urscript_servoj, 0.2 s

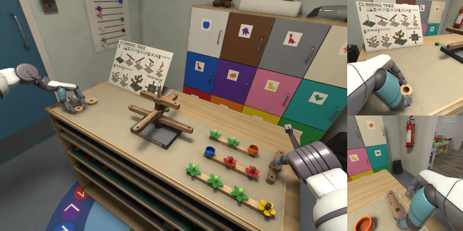R joints 113 70 -73 104 -133 68 -74, 855 -462 77, 43 30 -85, 57 -82 0, 40, tips 21 16 153, 22 100 155, 9 54 93. L joints 95 82 -60 91 118 -52 -1, 732 506 34, -7 -53 -85, -99 14 0, 16, tips 21 -31 153, 23 -82 155, 9 -54 87. Torso joints 271. Base. Camera 277 -255 572, 73 34 -59, 46 -88 7
servoj([1.9669, 1.2300, -1.2792, 1.8170, -2.3243, 1.1827, -1.2973]) # right
rq_move(168) # right
set_thumb([0.021, 0.016, 0.153]) # right
set_index([0.022, 0.100, 0.155]) # right
set_middle([0.009, 0.054, 0.093]) # right
servoj([1.6520, 1.4295, -1.0385, 1.5869, 2.0631, -0.9082, -0.0103]) # left
rq_move(220) # left
set_thumb([0.021, -0.031, 0.153]) # left
set_index([0.023, -0.082, 0.155]) # left
set_middle([0.009, -0.054, 0.087]) # left
set_torso([0.271])
set_base([0.000, 0.000, 0.0000])

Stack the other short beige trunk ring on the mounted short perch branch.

rq_move(167) # right
rq_move(251) # left
set_thumb([0.022, -0.041, 0.151]) # left
set_index([0.024, -0.072, 0.152]) # left
set_middle([0.009, -0.054, 0.083]) # left
set_base([0.000, 0.000, 0.0002])
